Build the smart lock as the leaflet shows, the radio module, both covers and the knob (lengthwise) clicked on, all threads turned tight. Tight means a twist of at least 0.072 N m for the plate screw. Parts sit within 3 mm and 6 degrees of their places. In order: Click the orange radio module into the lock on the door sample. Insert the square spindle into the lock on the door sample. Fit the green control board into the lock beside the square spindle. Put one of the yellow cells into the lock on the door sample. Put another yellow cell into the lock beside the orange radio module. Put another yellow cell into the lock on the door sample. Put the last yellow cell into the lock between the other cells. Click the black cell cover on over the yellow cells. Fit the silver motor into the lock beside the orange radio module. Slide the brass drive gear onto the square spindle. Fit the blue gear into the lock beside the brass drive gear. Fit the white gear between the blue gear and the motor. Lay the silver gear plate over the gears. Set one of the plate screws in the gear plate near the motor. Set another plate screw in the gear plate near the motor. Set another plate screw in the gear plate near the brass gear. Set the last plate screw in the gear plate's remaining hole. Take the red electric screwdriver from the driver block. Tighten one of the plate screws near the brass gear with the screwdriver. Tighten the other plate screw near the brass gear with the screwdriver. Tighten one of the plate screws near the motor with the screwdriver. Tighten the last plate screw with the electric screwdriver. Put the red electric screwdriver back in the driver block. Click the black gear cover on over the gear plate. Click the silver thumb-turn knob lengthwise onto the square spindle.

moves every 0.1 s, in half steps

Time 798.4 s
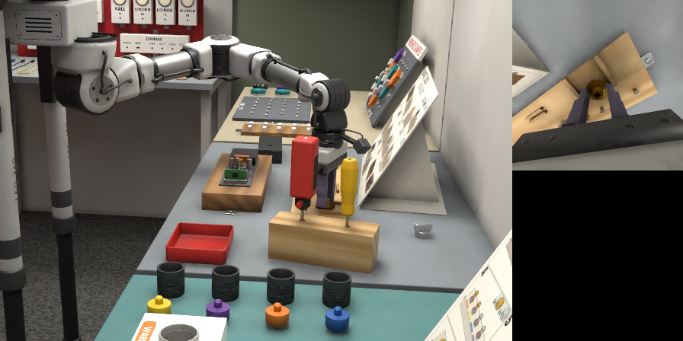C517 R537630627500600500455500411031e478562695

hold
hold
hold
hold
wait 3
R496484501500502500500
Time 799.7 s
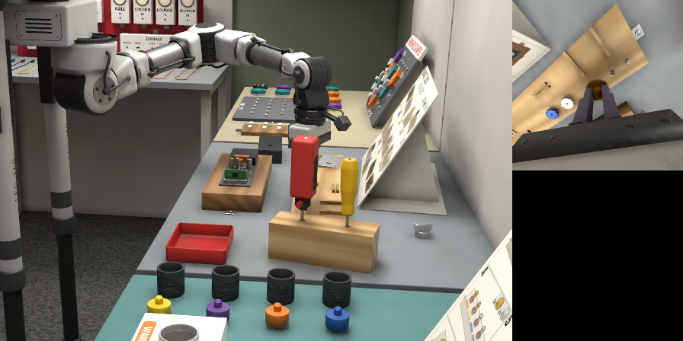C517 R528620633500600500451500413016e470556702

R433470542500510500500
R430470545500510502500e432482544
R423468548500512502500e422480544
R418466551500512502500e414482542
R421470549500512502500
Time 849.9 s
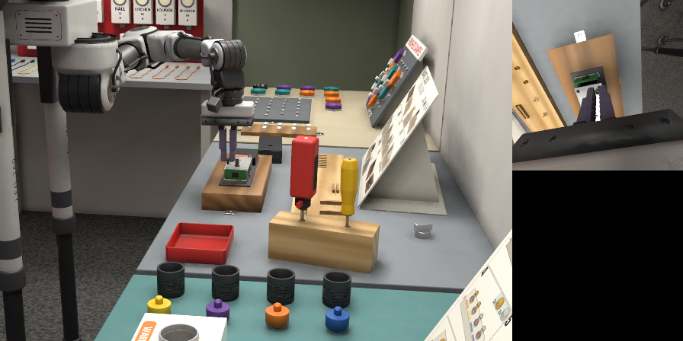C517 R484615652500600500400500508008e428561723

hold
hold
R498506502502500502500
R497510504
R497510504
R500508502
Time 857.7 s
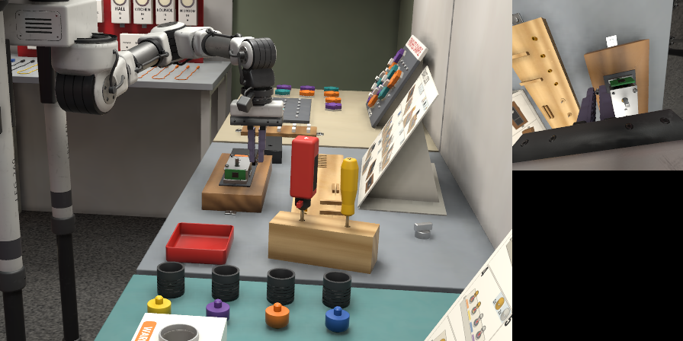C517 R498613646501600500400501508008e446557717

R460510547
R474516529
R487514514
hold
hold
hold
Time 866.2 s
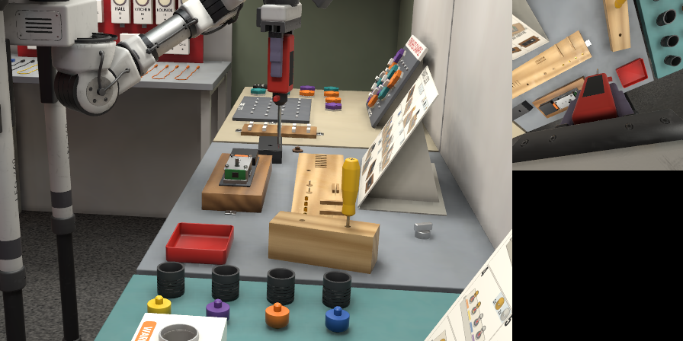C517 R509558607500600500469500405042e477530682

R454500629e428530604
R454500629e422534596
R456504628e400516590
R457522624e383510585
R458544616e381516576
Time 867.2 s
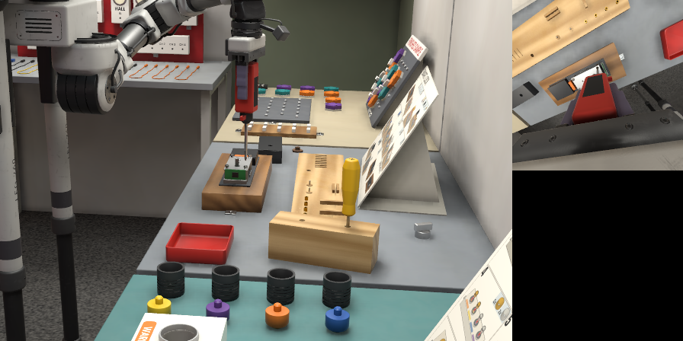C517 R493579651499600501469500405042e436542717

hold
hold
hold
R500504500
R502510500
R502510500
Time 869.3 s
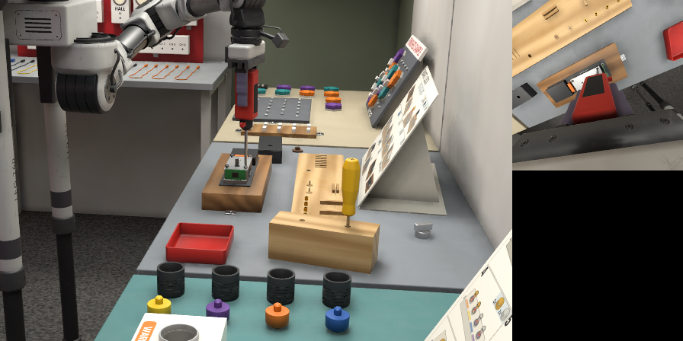C517 R493582651500600500469500405042e436544718

hold
hold
hold
R500512500
hold
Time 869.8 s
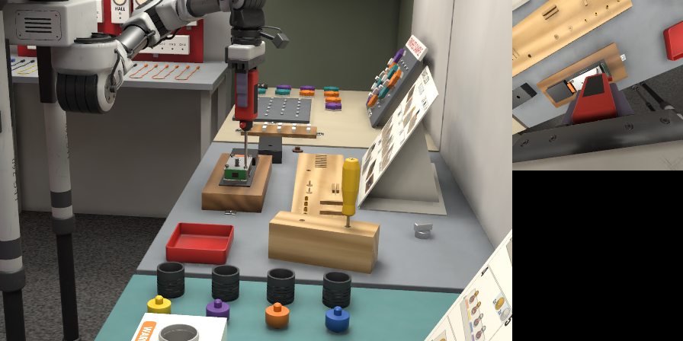C517 R493583651500600501469500405042e436544718

hold
hold
hold
hold
hold
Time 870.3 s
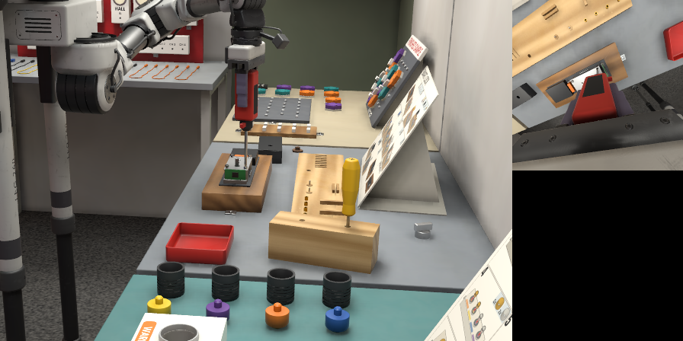C517 R493583651500600501469500405042e436544718

R500512500
hold
hold
hold
hold
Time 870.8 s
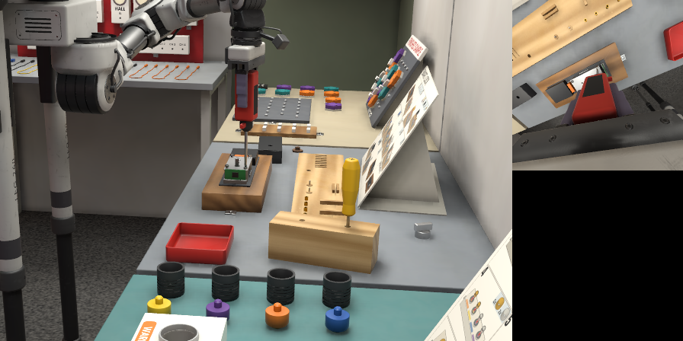C517 R493583651500600501469500405042e436544718

hold
hold
R500512500
hold
hold
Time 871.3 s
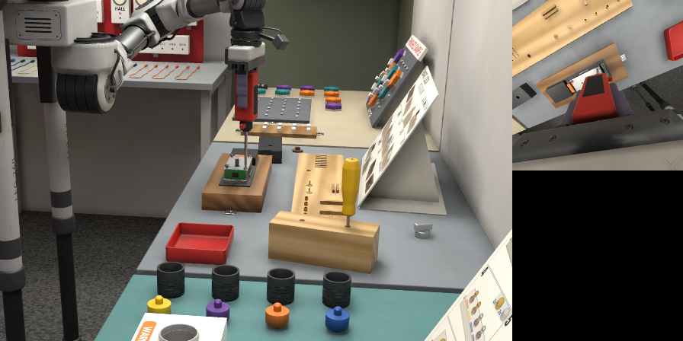C517 R493583651500600500469500405042e436545718

hold
hold
hold
hold
hold
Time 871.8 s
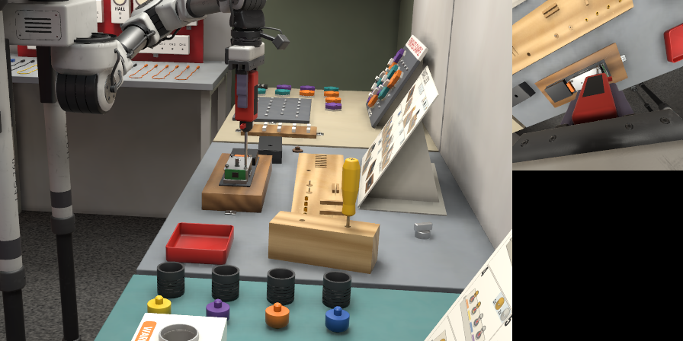C517 R493583652500600500471500404042e436544718

R500504500500494500500
R500496500500486500500
R500484500500488500500
R500468500
R496448499e496472491
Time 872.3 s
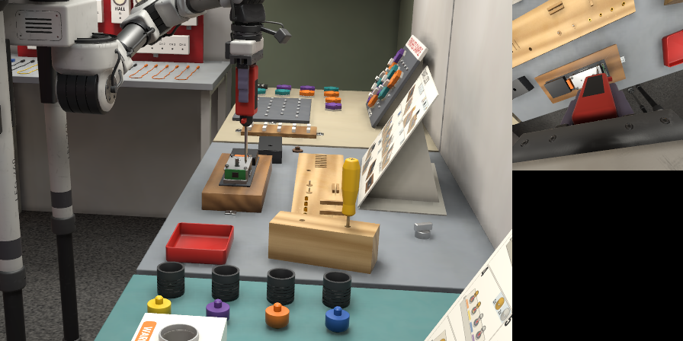C517 R493579652500600500478500403042e435542717

R490438500500502500500e490466490
R469448502500508500500
R452472505500512500500
R452512505500512500500
R467542504500510500500
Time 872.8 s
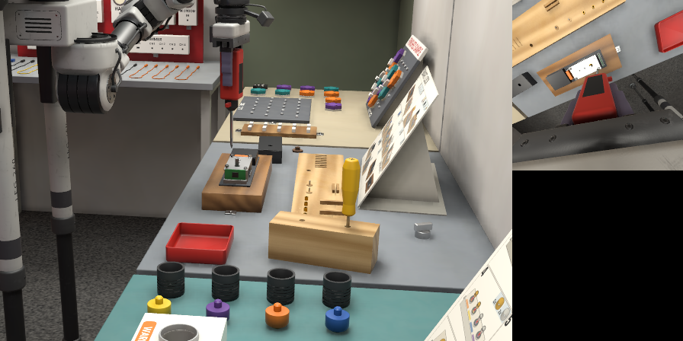C517 R484573652500600500470500405042e429540718

R484548501
R494536501
R498518500
hold
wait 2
R498504500e496496499
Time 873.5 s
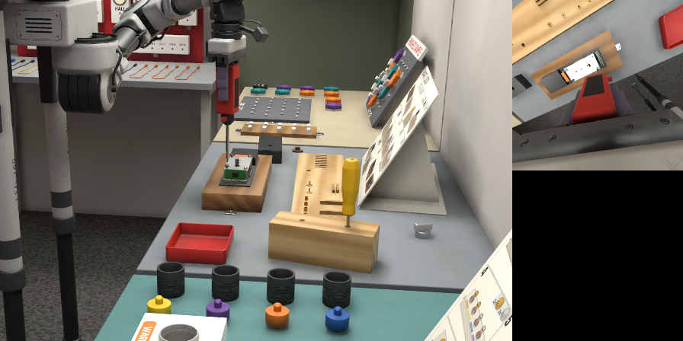C517 R483580652500600500469500405042e428545720

R498508502e494500501
R498510502e496504501
R500510502e500506502
R500510500e500504502
R500512500
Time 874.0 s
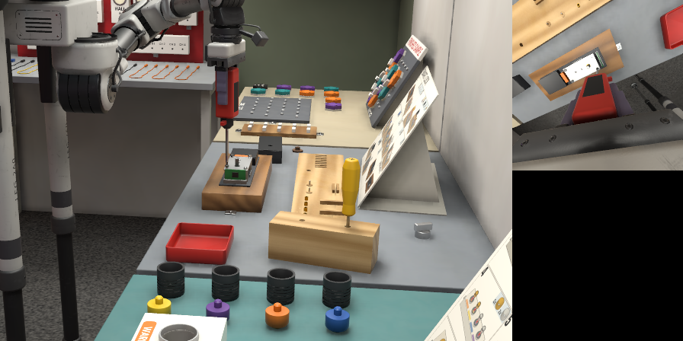C517 R483582653500600500469500405042e427546720

hold
hold
R500514500
hold
hold
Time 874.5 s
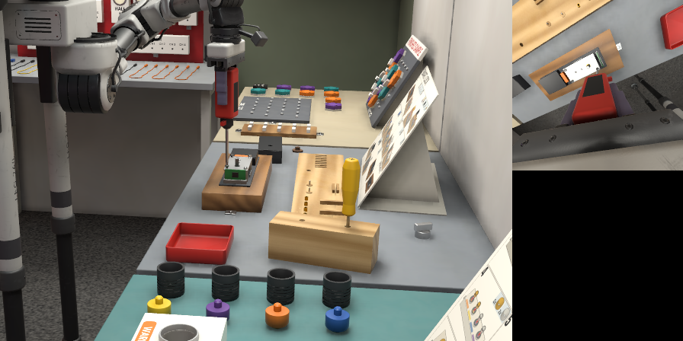C517 R482582652501600500469500405042e427546720

hold
hold
hold
hold
hold
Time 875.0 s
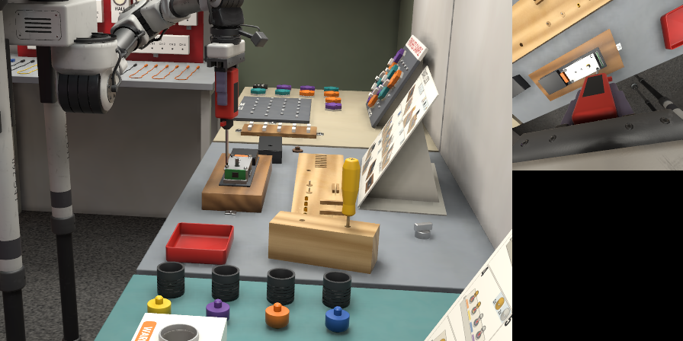C517 R482582652501600500469500405042e427546720

R500514500
hold
hold
hold
hold
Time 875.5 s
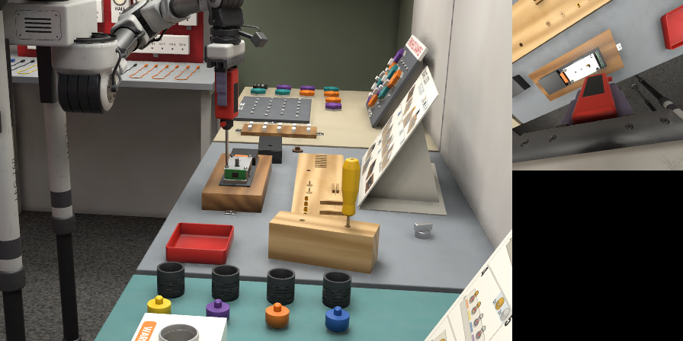C517 R482582653501600500469500405042e427546720

hold
hold
hold
R500512500
hold
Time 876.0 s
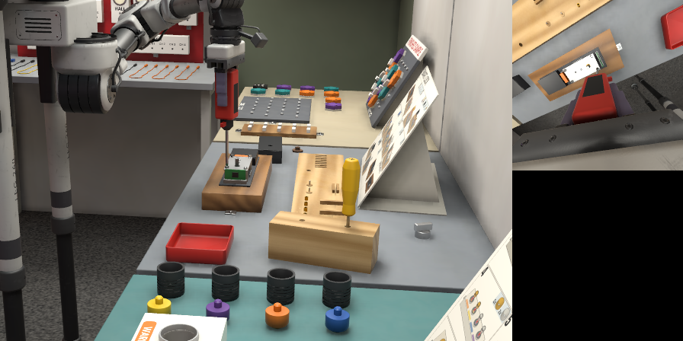C517 R482583653501600500469500405042e427546720

hold
hold
R500512500
hold
hold
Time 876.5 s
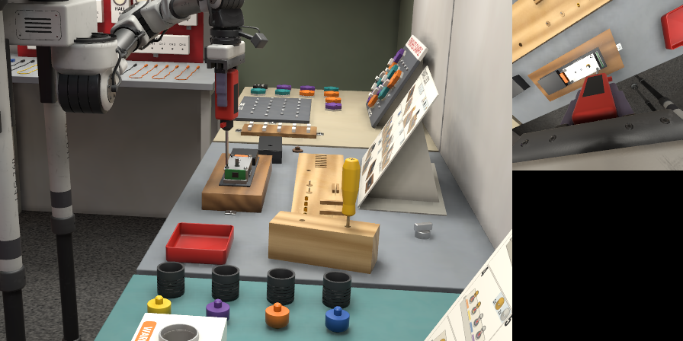C517 R482583653501600500469500405042e427547720

hold
hold
R500510500
hold
hold
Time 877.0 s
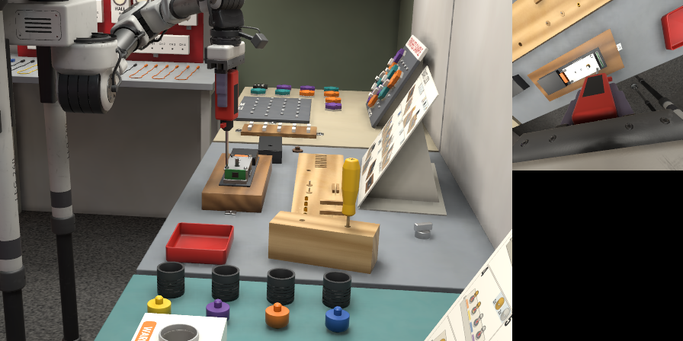C517 R483583653501600500469500405042e427547720

hold
R500512500
hold
R500512498502504502500
hold
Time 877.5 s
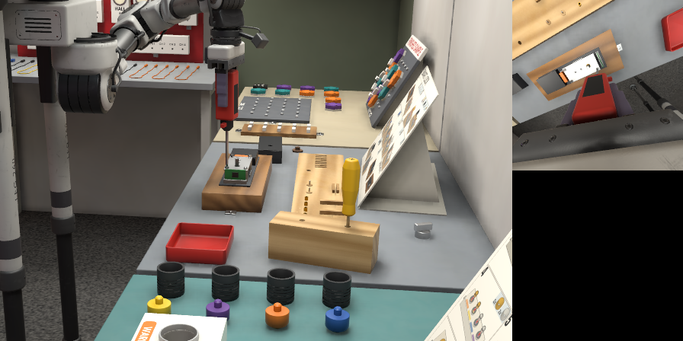C517 R483583653500600500471500404042e427547720

hold
hold
R500504500502494502500
R500496500500486502500
R500482500500488502500
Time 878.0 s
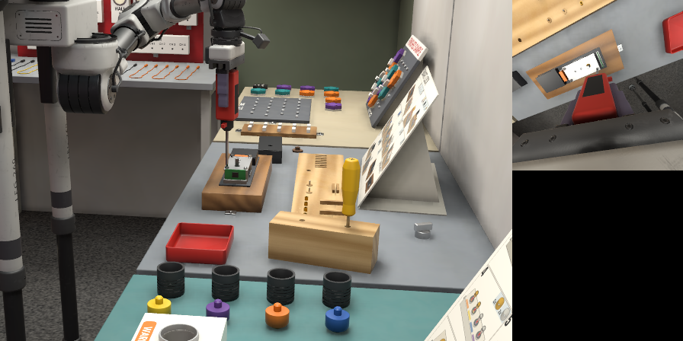C517 R483583652500600500476500403042e427546720

R498462502
R499436516e489474494
R503424537500504500500e477472493
R506442571500508500500e449476498
R507476595502512500500e430484502
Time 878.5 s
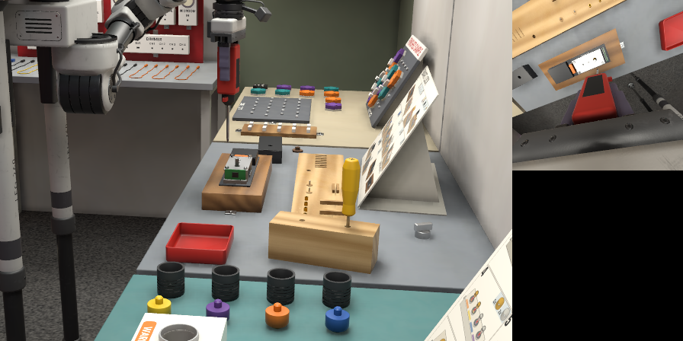C517 R483569660499600500475500403042e421540719

R506520593502510500500e431502507
R504550572500508498500e453528511
R504556542e473534513
R501544515e483510503
R500524502502500500500e490494498
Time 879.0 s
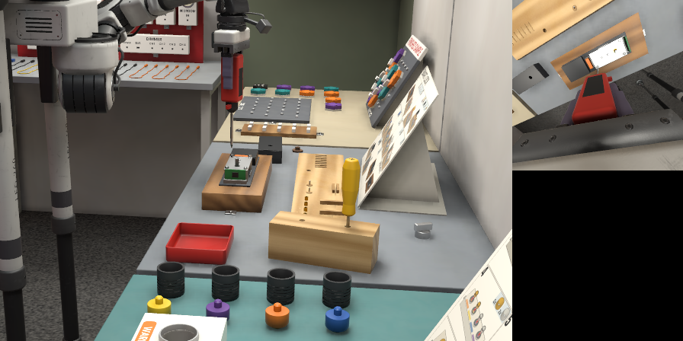C517 R485579676500600500469500405042e410544721

Re496494497
hold
hold
R503504496
R503508495
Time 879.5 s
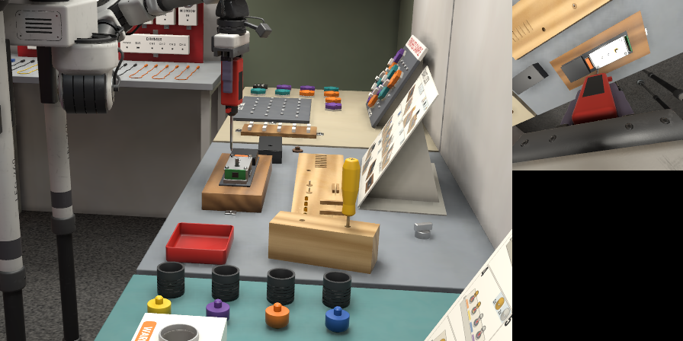C517 R485580676500600500469500405042e410543721

R503512496
R500510498
R500510500
R500512500
R500514500
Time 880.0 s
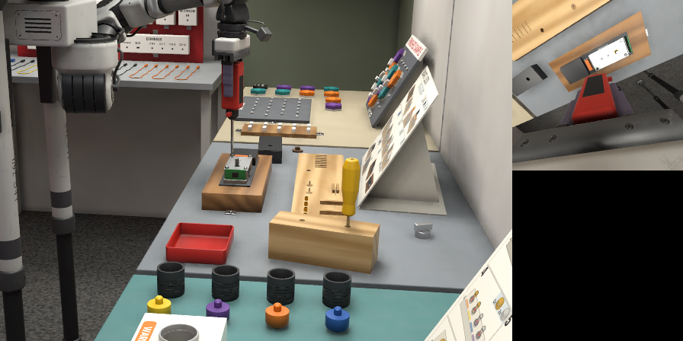C517 R485582675500600501469500405042e410544721

hold
hold
hold
hold
hold
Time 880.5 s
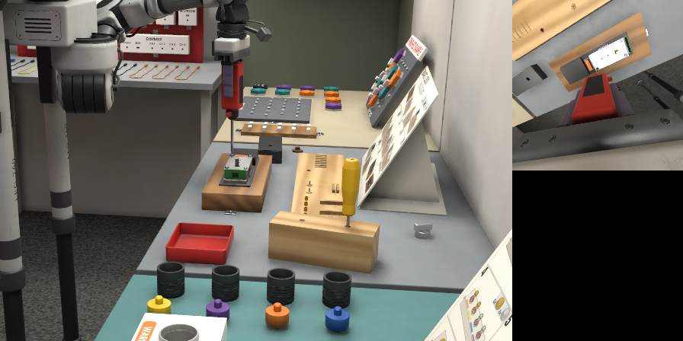C517 R485582675500600501469501405042e410544721

R500514500
hold
hold
R502514500
hold
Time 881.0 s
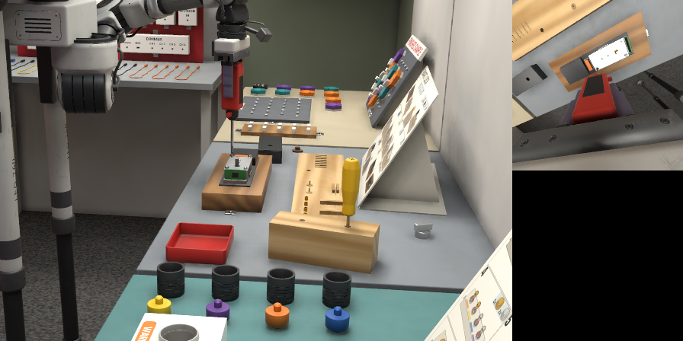C517 R485582675500600501469501405042e410544721

hold
R500514500
hold
hold
hold
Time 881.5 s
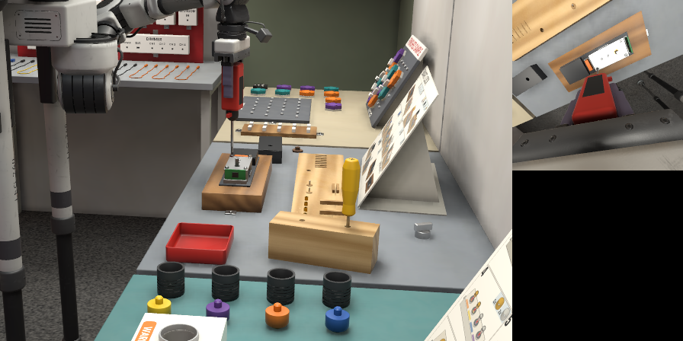C517 R485582675500600501469500405042e410544721

hold
hold
hold
R500512500
hold
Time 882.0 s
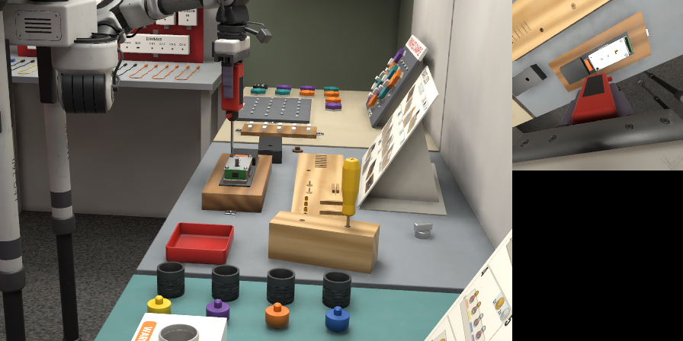C517 R485583675500600501469500405042e410544721

R500512500
hold
hold
R500512500
hold
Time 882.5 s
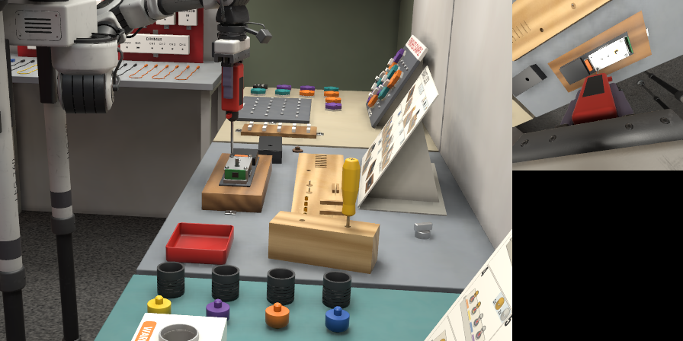C517 R485583675500600501469500405042e410545721

hold
hold
R500512500
hold
hold
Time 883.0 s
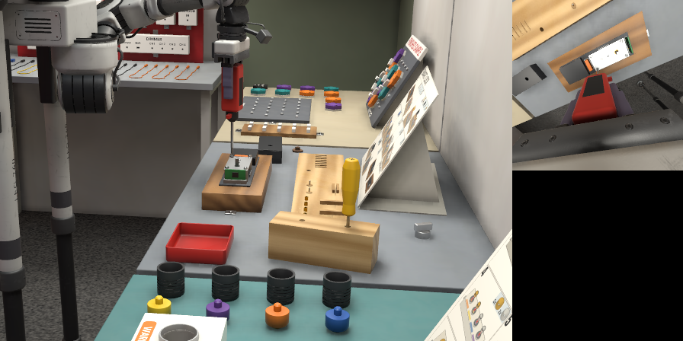C517 R485583675500600500470500405042e410545721

hold
hold
hold
hold
hold
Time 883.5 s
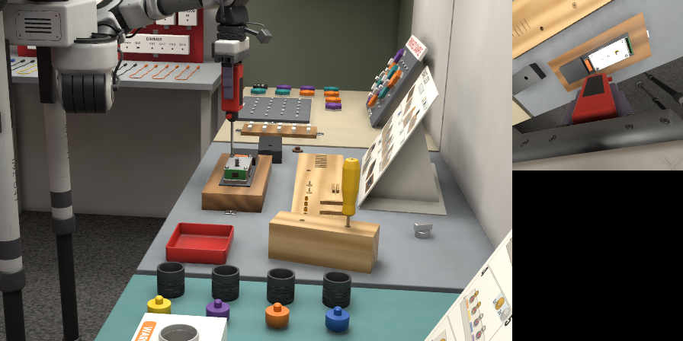C517 R485583675500600500471500404042e410545721

hold
R502506498500496502500
R502498498500486500500
R500486500500488500500e495482495
R500468500e495478493
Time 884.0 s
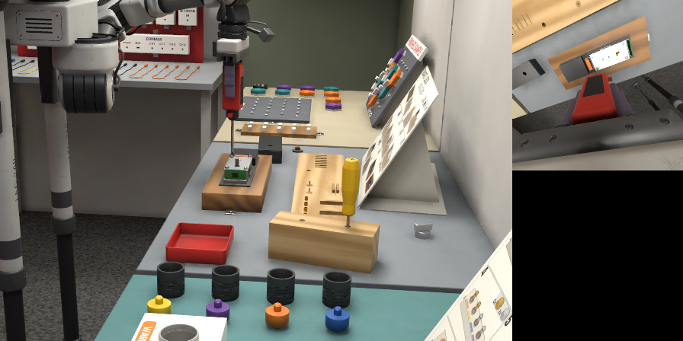C517 R485581675499600500478500403042e410543721

R502448498e504474491
R509438498500502500500e515472489
R529448498500508500500e533476490
R547472497500512500500e550486494
R548512495500512500500e547504499
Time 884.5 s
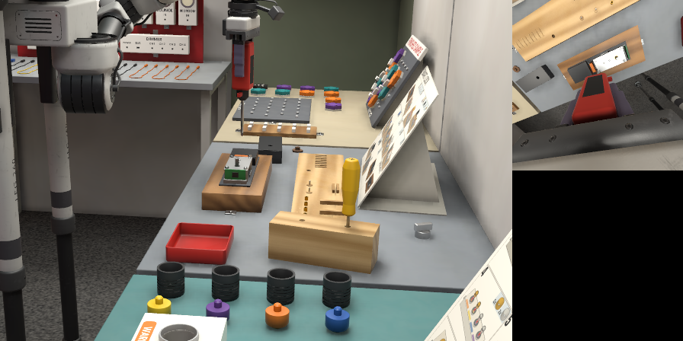C517 R492570675500600500472500404042e416537718

R535544497500508500500e532518504
R516548499e513522507
R504534501500502500500e503516507
R500518500e499508504
hold
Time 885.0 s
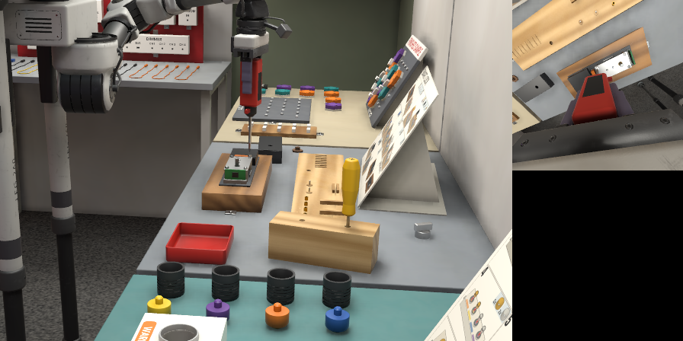C517 R496580675499600500469500405042e420541720

hold
hold
R500502500
R500508500
R500512500
R498510502
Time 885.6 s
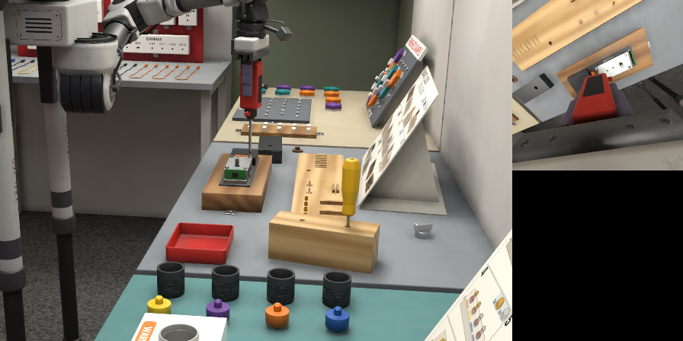C517 R496582674499600500469500405042e420542720

R498510502
R500512500
R500514500
hold
hold
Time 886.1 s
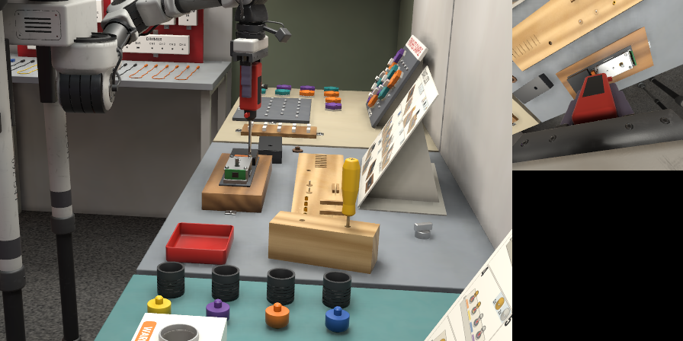C517 R495582675500600500469500405042e420542720

hold
hold
R502514500
hold
R500514500
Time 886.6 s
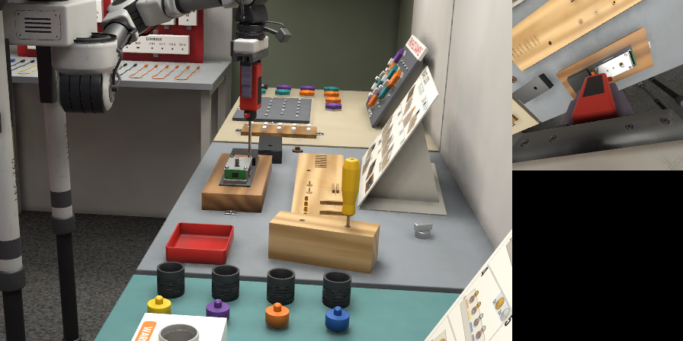C517 R495582675500600500469500405042e420543720

R500514500
hold
hold
hold
hold
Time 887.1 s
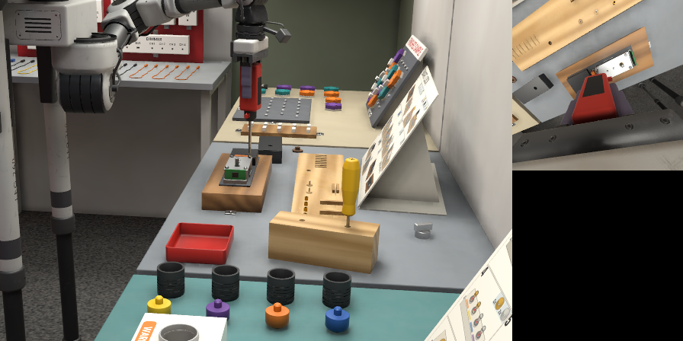C517 R495582675500600500469500405042e420543720

R500514500
hold
hold
hold
hold
